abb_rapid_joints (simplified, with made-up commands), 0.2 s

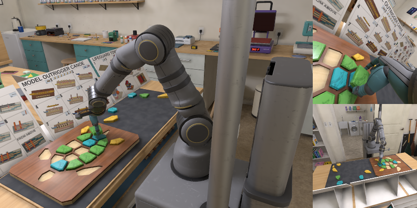R joints -29 18 -26 119 -45 23 80, 499 -22 82, -1 0 -100, 81 -58 -1, 36, tips 13 6 105, 13 71 106, 5 37 53. Torso joints 504. Base. Camera -135 579 589, 44 -79 -44, -88 -47 -4
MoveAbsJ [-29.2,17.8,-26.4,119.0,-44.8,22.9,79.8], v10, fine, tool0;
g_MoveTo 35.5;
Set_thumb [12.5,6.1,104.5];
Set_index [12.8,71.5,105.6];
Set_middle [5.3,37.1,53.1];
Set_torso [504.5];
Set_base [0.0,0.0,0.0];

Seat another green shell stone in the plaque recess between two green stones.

MoveAbsJ [-18.2,23.1,-12.5,109.7,-36.4,16.7,57.1], v300, fine, tool0;
g_MoveTo 20.6;
Set_thumb [13.6,19.5,103.8];
Set_index [13.6,58.8,104.7];
Set_middle [5.2,37.1,53.0];
